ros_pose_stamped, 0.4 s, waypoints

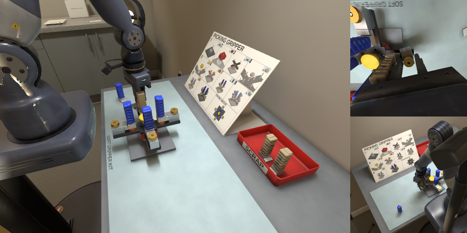R 335 85 118, 0 0 -100, -29 96 0, 33. Base. Camera 293 -478 466, 23 76 -61, 95 -31 -3
pose: {position: {x: 0.3351, y: 0.0851, z: 0.1182}, orientation: {x: -0.146, y: 0.989, z: 0.000, w: 0.002}}
gripper: {position: 0.0334}
base: {forward: 0.0000, left: 0.0000, turn_left: 0.000}

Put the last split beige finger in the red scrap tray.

pose: {position: {x: 0.3348, y: 0.0852, z: 0.1396}, orientation: {x: -0.385, y: 0.923, z: 0.000, w: 0.002}}
